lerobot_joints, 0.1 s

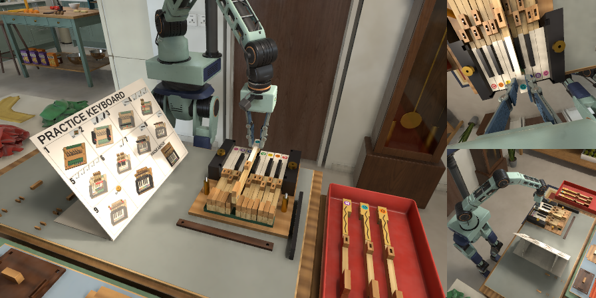R joints -50 51 4 78 1 54 49, 367 472 116, -9 0 -100, 4 -100 -1, 21. Torso joints 437. Base. Camera 1136 648 579, -79 -30 -54, -35 94 0
{"j1.pos": -50.0, "j2.pos": 51.3, "j3.pos": 3.9, "j4.pos": 78.2, "j5.pos": 1.5, "j6.pos": 53.6, "j7.pos": 49.1, "grip.pos": 15, "t1.pos": 437.0, "forward.pos": 0.0, "left.pos": 0.0, "turn_left.pos": 0.0}

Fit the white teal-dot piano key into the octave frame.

{"j1.pos": -50.2, "j2.pos": 51.4, "j3.pos": 3.7, "j4.pos": 78.9, "j5.pos": 1.3, "j6.pos": 52.4, "j7.pos": 49.2, "grip.pos": 7, "t1.pos": 437.1, "forward.pos": 0.0, "left.pos": 0.0, "turn_left.pos": 0.0}
